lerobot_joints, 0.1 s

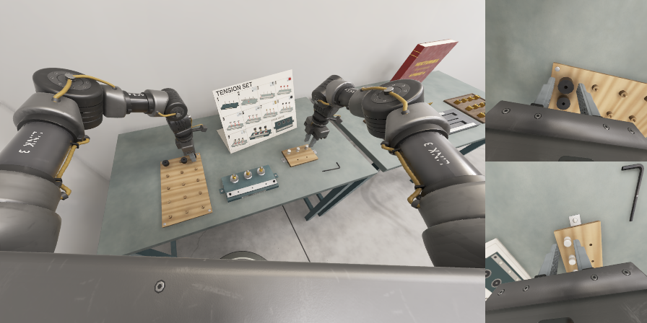R joints 89 14 -128 40 -62 28 14, 677 -307 57, 0 0 -100, -94 -33 0, 29. L joints 91 23 -123 76 -58 8 75, 593 255 37, 1 -1 -100, -94 -33 0, 43. Torso joints 810. Base. Camera 123 3 646, 59 2 -81, 3 -100 0
{"right_j1.pos": 88.6, "right_j2.pos": 13.7, "right_j3.pos": -128.1, "right_j4.pos": 39.8, "right_j5.pos": -62.0, "right_j6.pos": 27.5, "right_j7.pos": 14.1, "right_grip.pos": 26, "left_j1.pos": 91.4, "left_j2.pos": 23.1, "left_j3.pos": -122.8, "left_j4.pos": 76.2, "left_j5.pos": -58.2, "left_j6.pos": 8.4, "left_j7.pos": 74.6, "left_grip.pos": 39, "t1.pos": 809.8, "forward.pos": 0.0, "left.pos": 0.0, "turn_left.pos": 0.0}

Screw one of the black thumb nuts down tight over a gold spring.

{"right_j1.pos": 88.6, "right_j2.pos": 13.8, "right_j3.pos": -128.0, "right_j4.pos": 39.9, "right_j5.pos": -62.0, "right_j6.pos": 27.4, "right_j7.pos": 14.1, "right_grip.pos": 26, "left_j1.pos": 90.8, "left_j2.pos": 23.0, "left_j3.pos": -122.9, "left_j4.pos": 75.7, "left_j5.pos": -57.9, "left_j6.pos": 8.1, "left_j7.pos": 74.3, "left_grip.pos": 39, "t1.pos": 809.8, "forward.pos": 0.0, "left.pos": 0.0, "turn_left.pos": 0.0}
